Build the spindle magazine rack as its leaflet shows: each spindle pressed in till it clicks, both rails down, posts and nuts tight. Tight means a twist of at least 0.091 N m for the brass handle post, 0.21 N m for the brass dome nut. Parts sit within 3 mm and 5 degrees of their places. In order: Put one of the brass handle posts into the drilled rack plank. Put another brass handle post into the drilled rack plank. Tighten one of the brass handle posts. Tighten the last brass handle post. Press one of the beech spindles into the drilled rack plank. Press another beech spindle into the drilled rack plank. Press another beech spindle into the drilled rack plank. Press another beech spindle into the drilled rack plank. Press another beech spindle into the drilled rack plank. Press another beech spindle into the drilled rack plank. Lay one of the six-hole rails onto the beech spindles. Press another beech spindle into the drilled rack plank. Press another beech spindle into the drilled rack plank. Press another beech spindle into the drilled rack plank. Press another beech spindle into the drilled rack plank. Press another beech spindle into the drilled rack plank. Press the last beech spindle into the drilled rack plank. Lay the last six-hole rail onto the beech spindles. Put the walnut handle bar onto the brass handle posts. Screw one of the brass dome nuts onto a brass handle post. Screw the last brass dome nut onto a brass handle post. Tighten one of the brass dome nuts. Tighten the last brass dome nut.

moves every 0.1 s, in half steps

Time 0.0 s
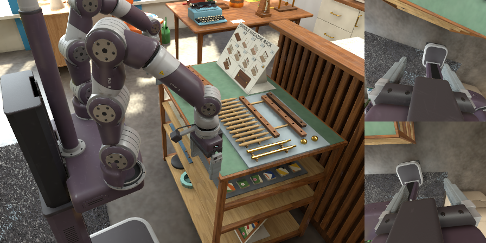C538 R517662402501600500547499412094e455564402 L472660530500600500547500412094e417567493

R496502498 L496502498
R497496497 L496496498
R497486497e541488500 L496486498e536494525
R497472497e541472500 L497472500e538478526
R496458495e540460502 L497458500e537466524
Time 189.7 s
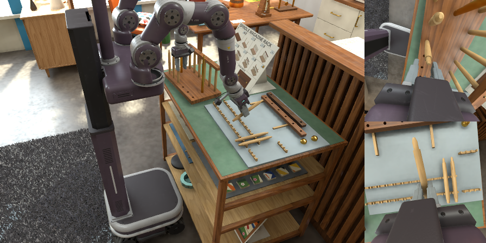C538 R575702522546588511536492407014e529584510 L502692612500600500590500544034e487567608

R488486558514488466500 L539442420500500500500
R489486560515488465500 L536438420
R489486560515488465500 L539440420
R489484560517488466500 L539450417
R489484560517488466500 L546466414
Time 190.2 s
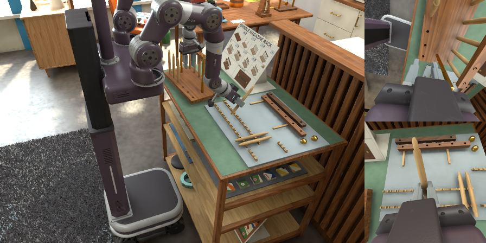C538 R573697538568568527543492410014e525589518 L513678591500600501590500544034e484557591

R489484560519486467500 L556482419
R488484561521486468500 L577492449
R488484561521486468500 L593496485
R486484560521488468500 L598498516
R484484559522488470500 L597498532
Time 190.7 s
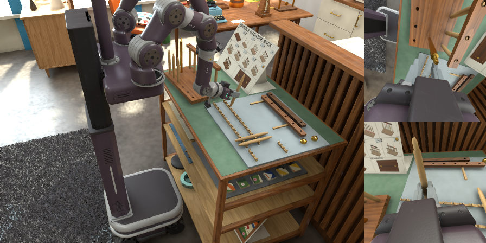C538 R570693553580540545551494414014e521600526 L535677585499600500590501544034e492562585

R484482559523486471500 L597502528
R484482559525486470500 L594506515502500499500
R482482558526486472500 L581510492
R483482555526488474500 L558512474
R483482549522488477500 L531508475
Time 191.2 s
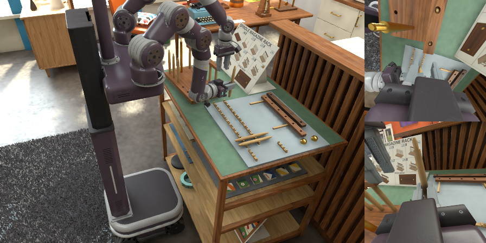C538 R566689568580509559559499419014e517614532 L555679584499600500590501544034e503573585

R484486538518490481500 L510500490
R489492522511494488500
hold
R498498501
hold
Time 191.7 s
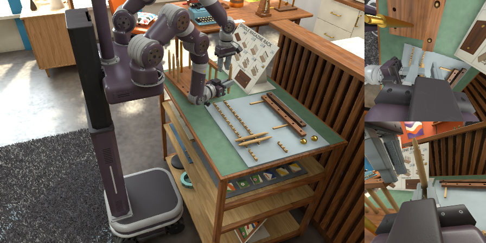C538 R564688572578500562562500422014e516619534 L555679583499600500590500544034e504574585

hold
hold
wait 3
L516502462499500498500
L532504428
L532504425
